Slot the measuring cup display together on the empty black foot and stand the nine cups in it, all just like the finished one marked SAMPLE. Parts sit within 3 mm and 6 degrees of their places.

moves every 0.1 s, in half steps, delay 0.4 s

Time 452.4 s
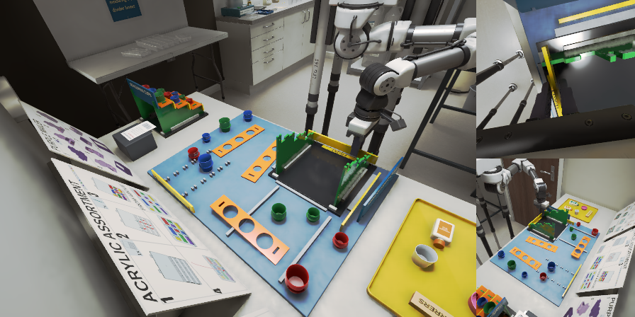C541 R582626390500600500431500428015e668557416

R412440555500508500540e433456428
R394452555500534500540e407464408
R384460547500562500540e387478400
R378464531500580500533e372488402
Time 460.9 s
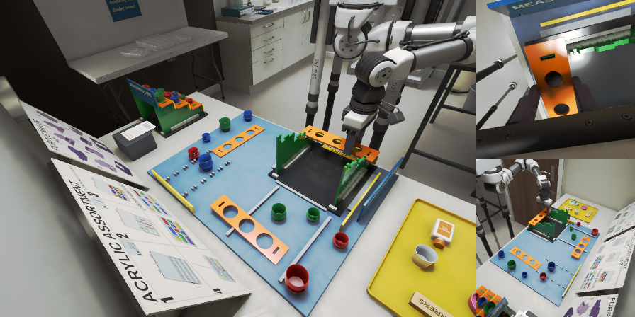C541 R576618386501600501431501428053e662553410

R500506500
hold
hold
R500500500
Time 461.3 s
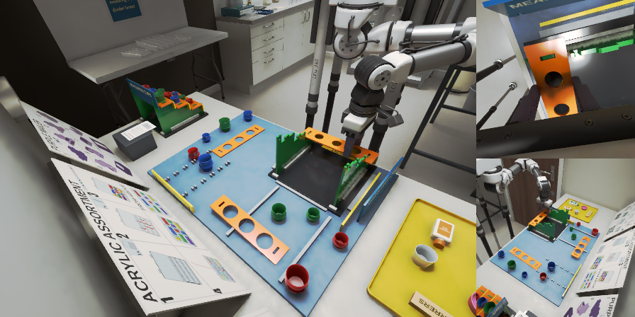C541 R576620386501600501431501428053e662554409

hold
R500502500
R500506500
R500508500499500501500
R500508500
R500506500499500501510
R500504500500500500508
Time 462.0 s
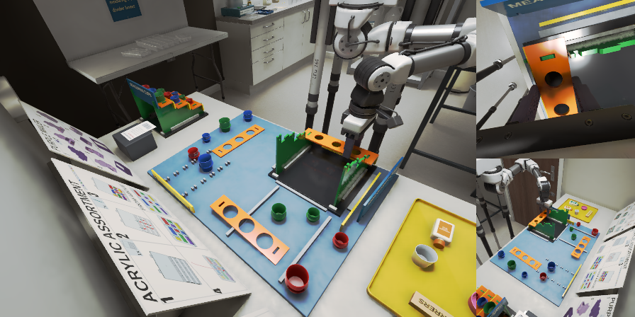C541 R576621386501600501431501428053e662554409

hold
hold
hold
hold
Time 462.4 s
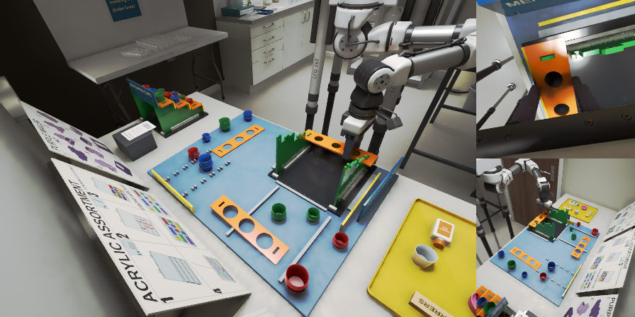C541 R576622386500600500431500428053e663555409

R501500501
R499486501
R492468494
R463458474
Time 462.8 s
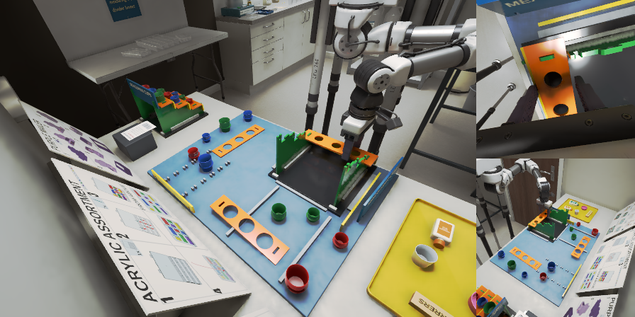C541 R576622386500600500431500428061e663555409

R432462454501500501463e438478437
R404476438503500503500e414486419
R390490432504500504500e400502415
R383498435504502504500e394508420
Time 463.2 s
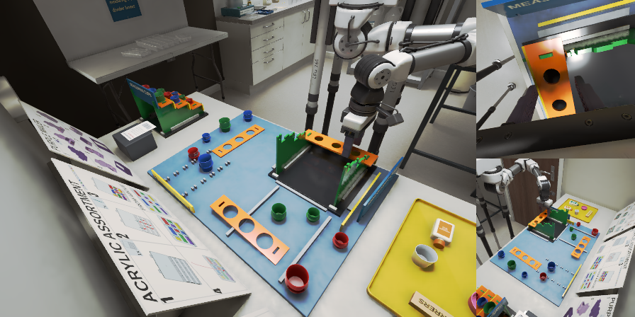C541 R575618385500600500431500428061e662554409

R379500439504502504500e388510429
R376500445501500504500e383508438
R372500450501500504500e381508448
R371500457503500506500e379508458
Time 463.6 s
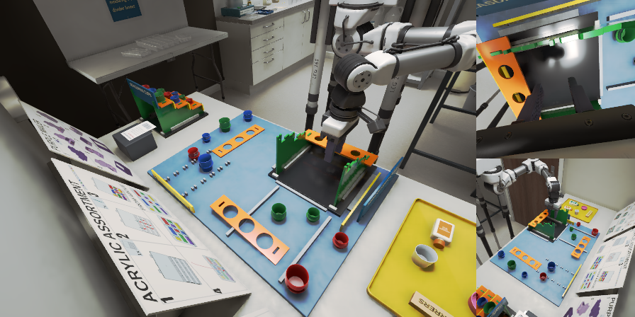C541 R555613372498600503431501428034e646552394

R369500464504500504500
R369500470503500506500
R365502476503500506500
R365500481503500506500e373508496
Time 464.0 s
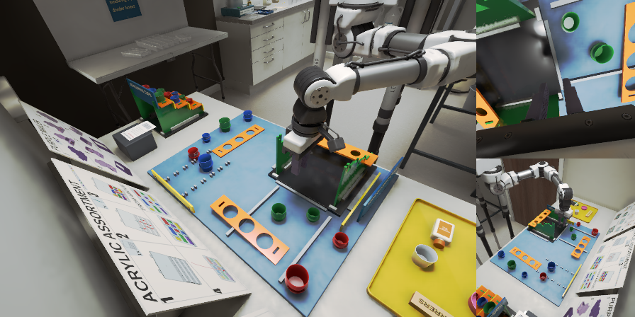C541 R529613361496600505430501429024e622553381

R365500490e369504507
R364500495501500504500e365504517
R362502502503500506500
R364502507503500506500
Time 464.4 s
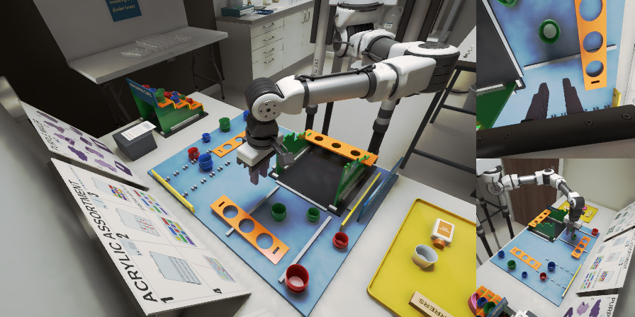C541 R502613355493599509430501429024e596556375

R366506512501500504500
R377518516501500504500
R394532517
R436542509500500503500
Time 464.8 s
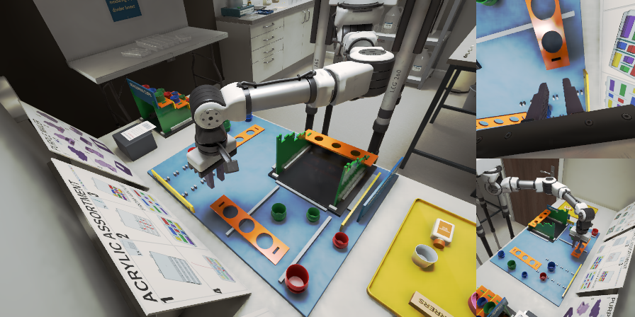C541 R474613355490599511430501429024e568558378

R473542503
R496528496
hold
hold
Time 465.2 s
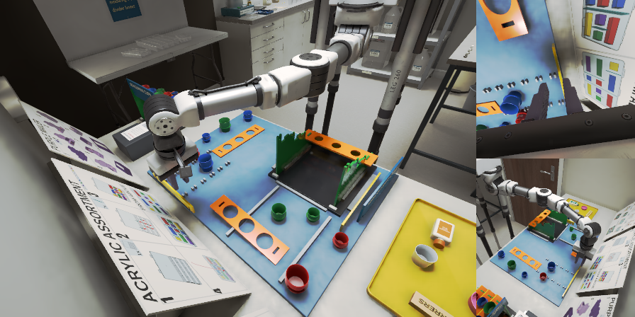C541 R450617358488598513430501429024e539562392

hold
R500518500
R497534503501500499500
R496546504
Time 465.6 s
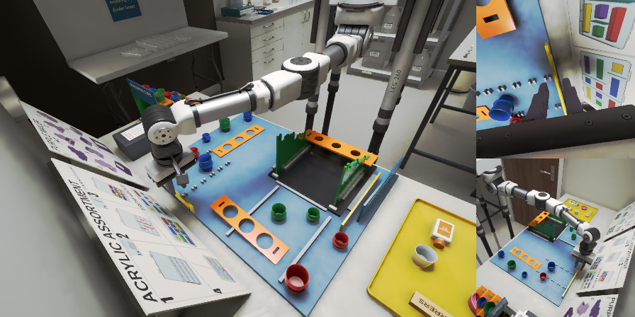C541 R449622358488598513430500429024e534565396

R494546505e492516509
R497540505
R497526503
hold
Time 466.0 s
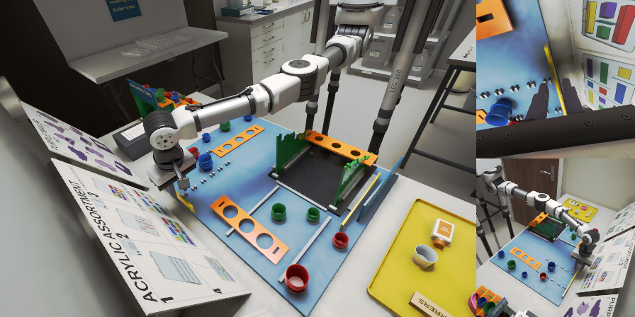C541 R448627359488598513430501429024e534566396

hold
hold
R500500500500500500476
hold
